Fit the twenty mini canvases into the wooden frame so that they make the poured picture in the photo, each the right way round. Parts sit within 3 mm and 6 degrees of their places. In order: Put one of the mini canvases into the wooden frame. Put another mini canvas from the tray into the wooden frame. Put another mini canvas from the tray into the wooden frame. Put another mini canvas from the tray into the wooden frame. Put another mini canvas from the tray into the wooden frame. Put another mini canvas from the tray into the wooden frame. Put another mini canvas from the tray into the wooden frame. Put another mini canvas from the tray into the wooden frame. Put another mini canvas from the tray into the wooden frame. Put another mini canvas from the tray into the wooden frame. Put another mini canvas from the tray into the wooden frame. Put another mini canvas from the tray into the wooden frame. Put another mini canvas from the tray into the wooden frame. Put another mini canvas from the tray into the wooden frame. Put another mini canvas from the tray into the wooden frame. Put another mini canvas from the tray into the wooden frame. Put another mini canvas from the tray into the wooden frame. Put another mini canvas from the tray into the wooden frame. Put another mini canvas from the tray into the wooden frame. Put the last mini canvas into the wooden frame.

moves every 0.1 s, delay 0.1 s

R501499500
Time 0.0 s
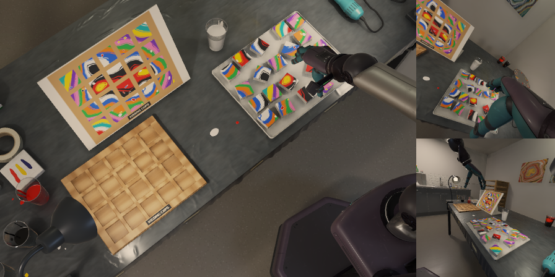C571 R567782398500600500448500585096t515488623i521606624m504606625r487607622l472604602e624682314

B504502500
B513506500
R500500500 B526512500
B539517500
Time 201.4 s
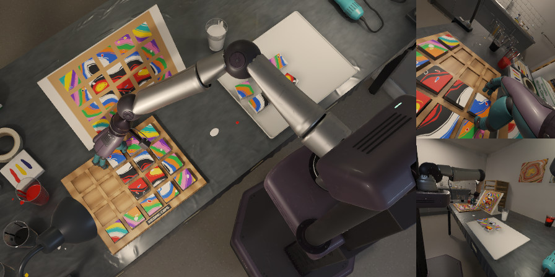C571 R425848360500600500422500437059t516511625i525585625m507586625r490543556l478542551e522756397

R508481503500503500500t498502499i497500500m498500500
R520484512500506500500m498500500
R533489520500509500500t499502500i498500500m498500500
R544493528500511500500
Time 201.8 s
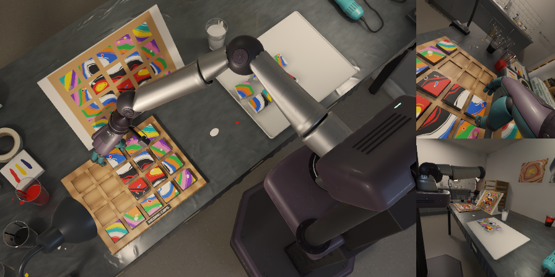C571 R430842362500600500419500442057t514514624i522586625m505586625r490543556l478542551e526749399

R554496533500512500500
R559498537500512500500
R562499538500512500500
R563499539500512500500
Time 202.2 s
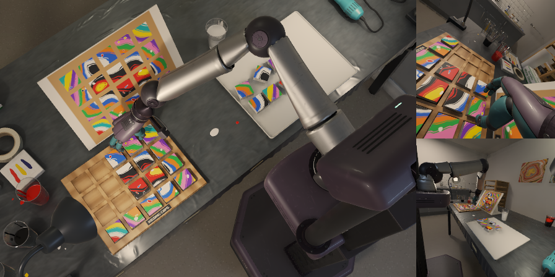C571 R445841373500600501412500452056t514515625i521586625m504586625r490543556l478542551e540738406

R563499538500512499500
R564499539500512499500
R563499539500512499500
R563500539500512500500
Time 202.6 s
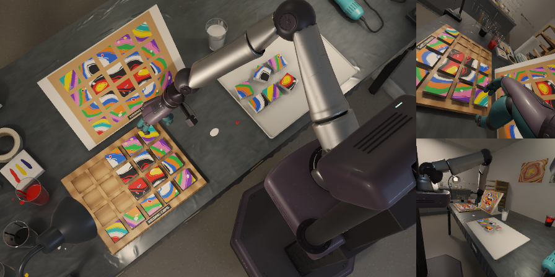C571 R468841388500600501406500466056t514515625i521586625m504586625r490543556l478542551e557730411

R563500539500511500500
R563500539500511500500
R563499538500512500500
R563499538500512500500
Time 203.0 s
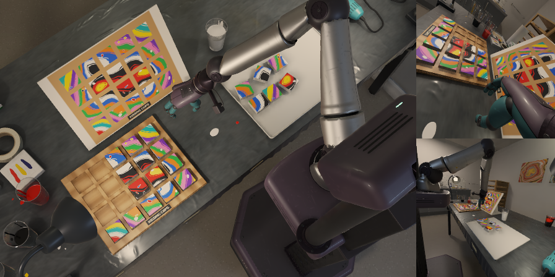C571 R486841400500600501403500477056t514515625i521586625m504586625r490543556l478542551e577727414

R563499538500512499500
R563500539500512499500
R563500539500512499500
R563501538499512500500
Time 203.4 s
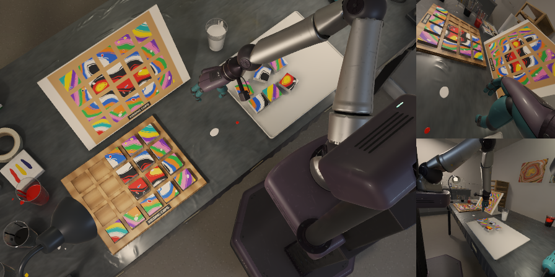C571 R507841413500600501400500491056t514515625i521586625m504586625r490543556l478542551e598727413

R562501538500512500500
R560501537500512500500
R556502535500512500500
R550503531500512500500
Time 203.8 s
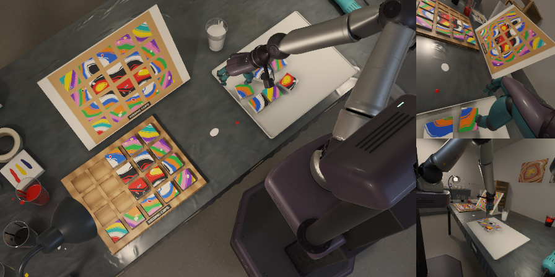C571 R527842426500600500400500505056t514515625i521586625m504586625r490543556l478542551e618730409

R543505526500512500500
R536506521500512499500
R529507517500512499500
R520507513500511500500
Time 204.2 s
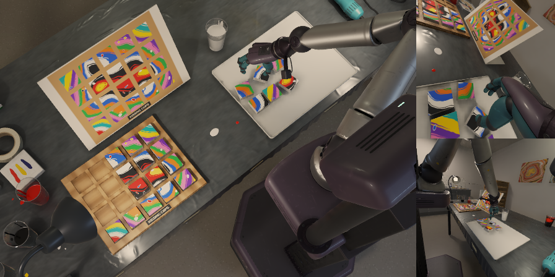C571 R542844436500600500402500521056t514515625i521586625m504586625r490543556l478542551e627732405

R513507508500509500500
R507506503
R503503501501503500500
hold
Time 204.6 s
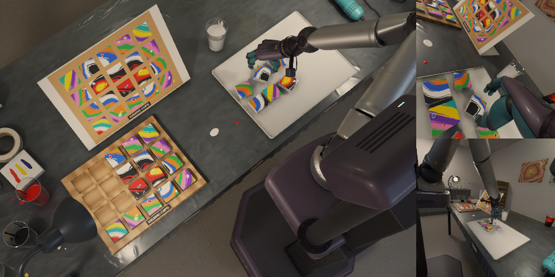C571 R545846439500600500404500529056t514515625i521586625m504586625r490543556l478542551e627732405

hold
hold
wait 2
R499499498
R499500498
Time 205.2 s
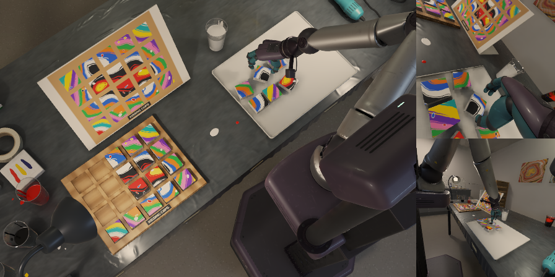C571 R545846439500600500404500529056t514515625i521586625m504586625r490543556l478542551e627732405

hold
hold
hold
R500505499t501496500i503497500m502497500r500498507l501498506
R500511499
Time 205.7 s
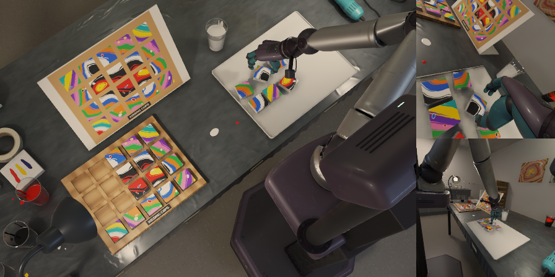C571 R545847438500600500404500529056t515514625i522585625m504585625r490543557l478541552e627732405

R500516499i502498500m502498500l501498505
R500516499t500498500
R500513499r500500502l500500502
R500510499
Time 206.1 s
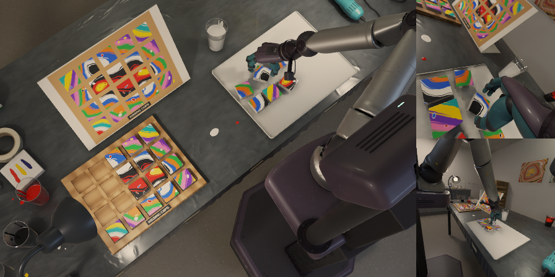C571 R545852438500600500404500529057t515511625i524583625m506583625r490541563l478540557e626735408

R500507499r500500502
R500505499l501500501
Rr500499501
hold
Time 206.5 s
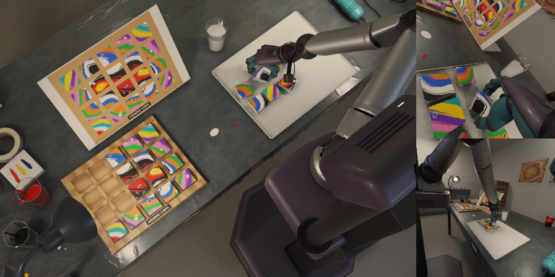C571 R545854438500600500404500529057t515511625i524583625m506583625r490541565l478540559e626737408

Rr500499501l500499501
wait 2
Rt500504500i500495500m500495500
hold
Rt500504500i500495500m500495500
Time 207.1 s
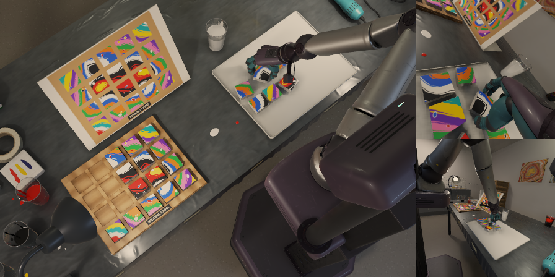C571 R545854438500600500404500529052t515513625i524580625m506580625r490540566l478539560e626737409

Rt500504500i500495500m500495500
Rt500504500i500495500m500495500
Rt500499500i500499500m500498500
Rt500506499i500499499r500500499l501500499
Rt501512498i499497499m500497498r500500497l501501498
Rt501516497i499494499m500494498l501500497
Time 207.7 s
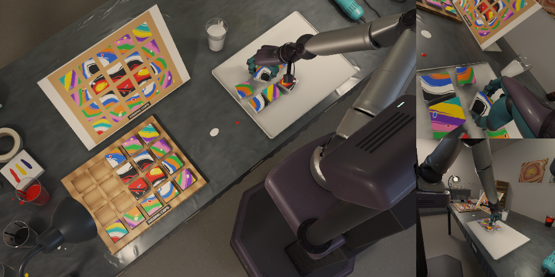C571 R545854438500600500404500529047t515514625i524577625m506577626r490540566l479539559e626737409

Rt501514498r500500497l501500497
R500496499t500514498i500491499m500492498r500500497l501500497
R500489499r500500497
R499480498500499500500r500500497l500500498
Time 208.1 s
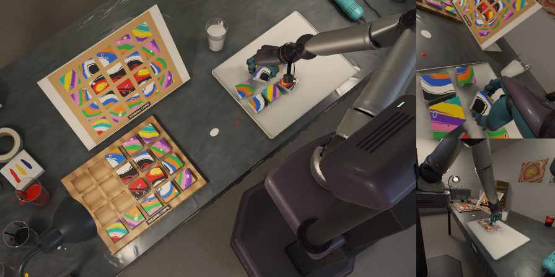C571 R545853438500600500404500529045t515516624i524576625m507577625r490540561l479539555e626736408

R496472497500497500500t501514498i499492499m499492499r500501497l500500498
R487471491500494500500
R473476482500492500500r500501497l500501498
R459483472500490500500
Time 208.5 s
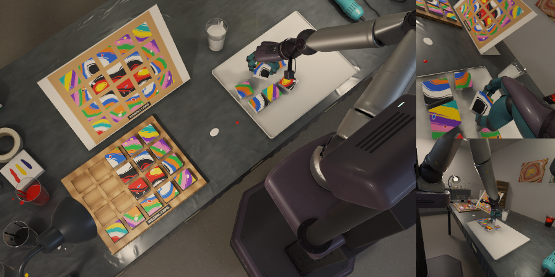C571 R541844436500600500403500524045t515516624i524576625m506576625r490541558l479539553e625730406

R448489465499489500500
R442493461500489500500r500501499l500501499
R439496460500489500500
R439498459500489500500
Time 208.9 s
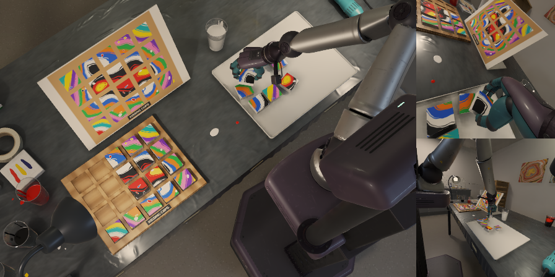C571 R523842424500600500401500512045t515516624i524576625m506576625r490541557l478541552e609725410

R439499459500489500500r500501499l500501499
R439499460500489500500
R439499460500488500500
R439499460500488500500
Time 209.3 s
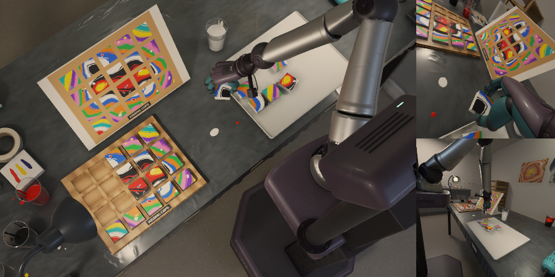C571 R503842411501600500400501499045t515516624i524576625m506576625r490542556l478542551e587722412

R440499459500489501500
R440499459500489501500
R440499459500489501500
R440499460500489500500
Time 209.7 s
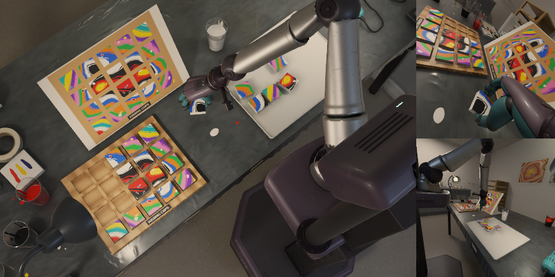C571 R485842399500600500401500487045t515516624i524576625m506576625r490542556l478542551e566723410

R440499460500489500500
R440499460500489500500
R440499459500489501500
R440499460500489501500
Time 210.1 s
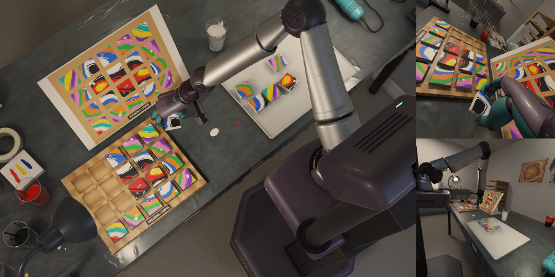C571 R465842385501600500403501474045t515516624i524576625m506576625r490542556l478542551e548726404

R440499460500489501500
R440499460500488501500e456526484
R440499460501488501500e457530483
R441500460500489501500
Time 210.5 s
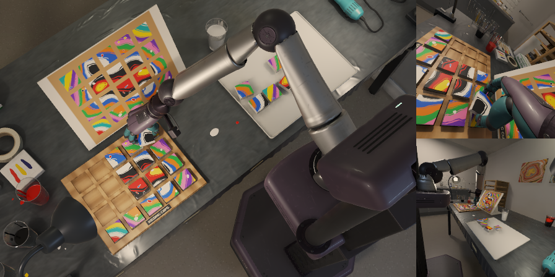C571 R445842372501600500408501462045t515516624i524576625m506576625r490542556l478542551e533734399

R444501462500489501500
R448502465500489501500
R454502469500489501500
R460503473500489500500
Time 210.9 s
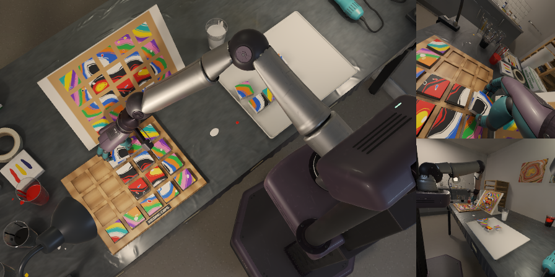C571 R426843359500600500414500450045t515516624i524576625m506576625r490542556l478542551e520746392

R467504477500489500500
R475506483500490501500
R483508488500492501500
R490509493500495501500
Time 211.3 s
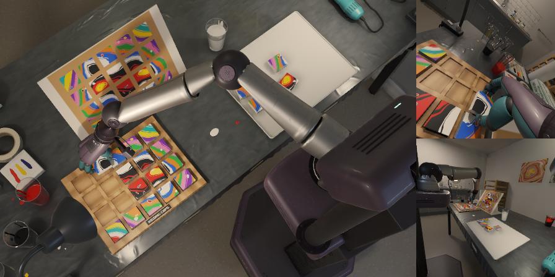C571 R415845351501600500420500440045t515516624i524576625m506576625r490542556l478542551e513757386

R496509496
R499508498
R501506499
hold
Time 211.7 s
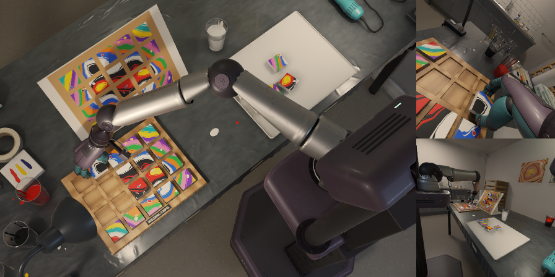C571 R413848350500600500422500437045t515516624i524576625m506576625r490542556l478542551e512760384

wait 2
R501499500
hold
R501501500500499500500
R502504499
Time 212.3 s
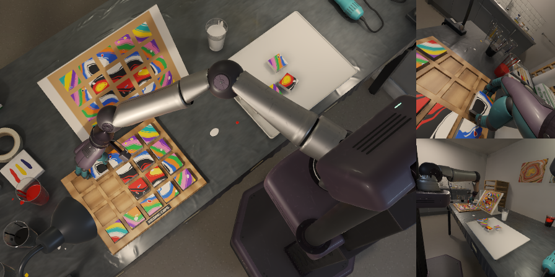C571 R413849350500600500422500437045t515516624i524576625m506576625r490542556l478542551e512761384

R502506499
R502507499500499500500
R501507500
R501505500
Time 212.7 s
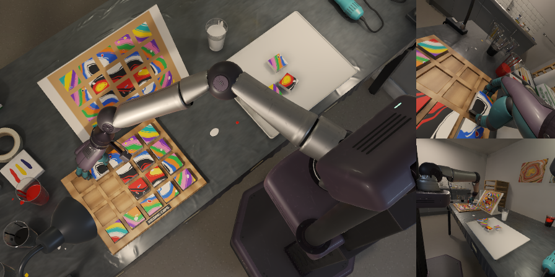C571 R413851350500600500423500436045t515516624i524576625m506576625r490542556l478542551e511763384

R501503500
hold
hold
hold
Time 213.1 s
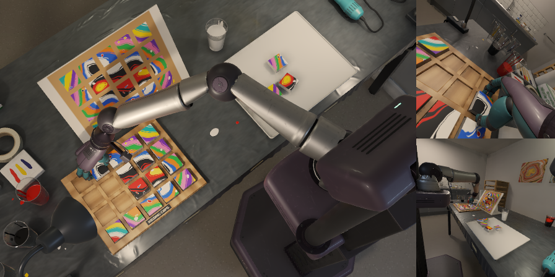C571 R413852350500600500423500436045t515516624i524576625m506576625r490542556l478542551e511764384

hold
hold
R502498500
R503498500
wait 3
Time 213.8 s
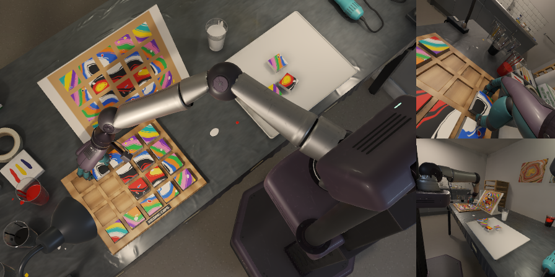C571 R413852350500600500423500436045t515516624i524576625m506576625r490542556l478542551e511763384

Rt499497500i500506500m500505500r499501500
Rt498494500
Rt498492499i500507500m501505500
Rt499492499i500507500m501505500
Rt499492499m500505500
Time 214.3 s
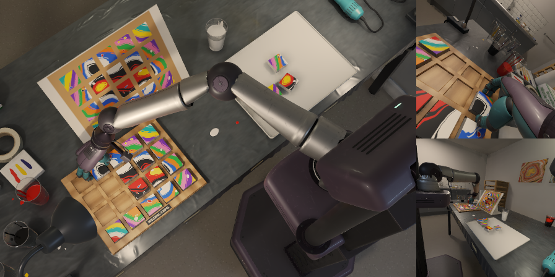C571 R413852350500600500423500436055t514513624i524584625m507582625r490543556l478542551e511763384

Rt499493500i501502500
Rt500495501
Rt500498501
Rt501500501i500499500
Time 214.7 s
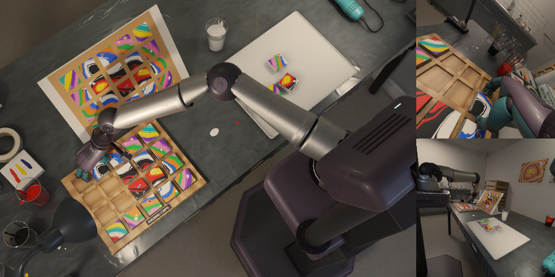C571 R413852350500600500423500436058t514513624i525586625m506586625r490543556l478542551e511763384

Rt501501501
Rt501501500
Rt501500500
Rt501497499
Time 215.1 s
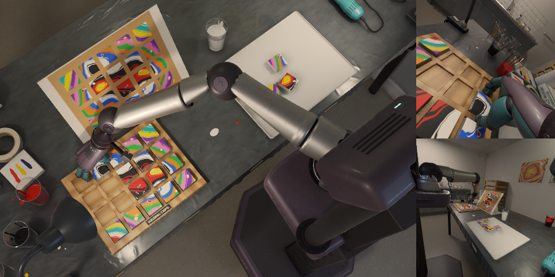C571 R413852350500600500423500436055t515515625i525585625m506586625r490543556l478542551e511763384

Rt501495499
R501498499
R501495499t501496499
R501492499
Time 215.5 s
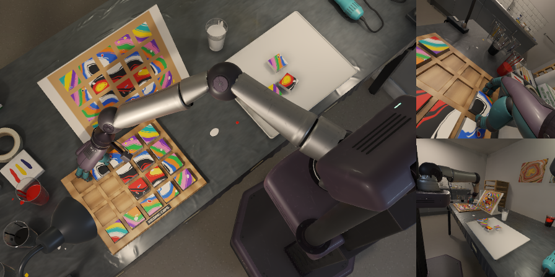C571 R413852350500600500423500436057t515514623i525585625m506586625r490543556l478542551e511763384

R501489499t501497500
R499485498t501500501
R497482496t499502501
R500479498500502500500t498503501i498500500m499500500
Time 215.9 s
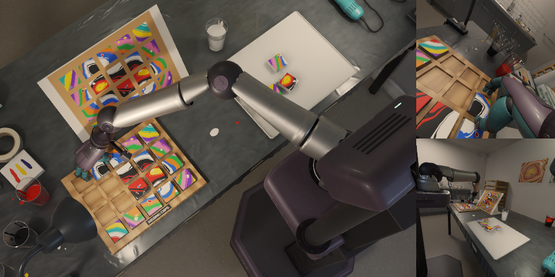C571 R413849350500600500423500436059t516511623i525585625m506586625r490543556l478542551e511761384

R509480502500505500500
R522484509500510500500i497500500m498500500
R535489516500514500500t499501500
R548493523500517500500
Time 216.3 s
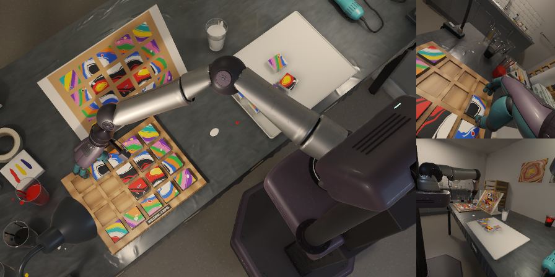C571 R416843351500600500419500441057t514514624i522585625m505586625r490543556l478542551e515751387

R558496528500518500500
R565498531500519500500
R568499532500519500500
R568499532500519500500
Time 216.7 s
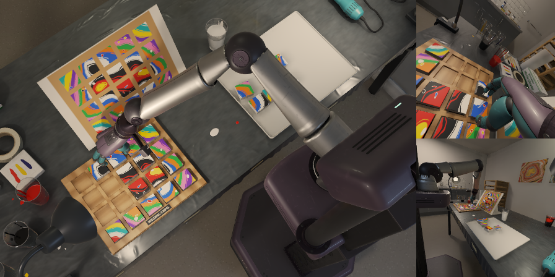C571 R434842360500600500409500459056t514514624i521585625m504586625r490543556l478542551e527733392

R568499532500519499500
R568499532500519499500
R568500532500519499500
R568500532500519500500
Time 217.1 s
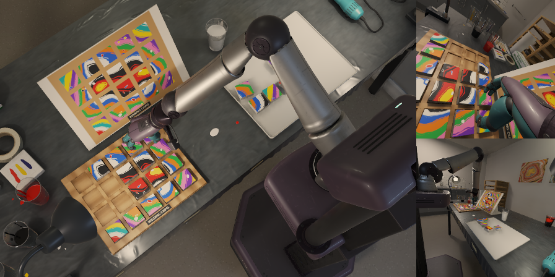C571 R456841371500600500402500481056t514514624i521585625m504586625r490543556l478542551e537719391

R568500532500519500500
R568499532500519499500
R568499532500519499500
R567499532500519499500
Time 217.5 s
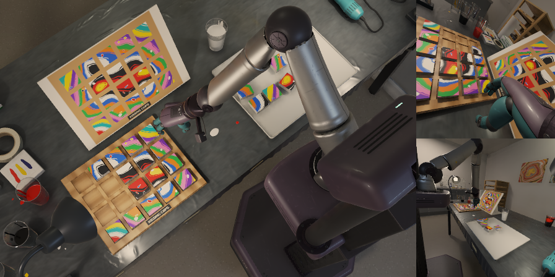C571 R478841383500600500400500503056t514514624i521585625m504586625r490543556l478542551e547710390

R568500532501519500500e528485501
R568500532501519500500
R568500531500519500500
R567499532500519499500
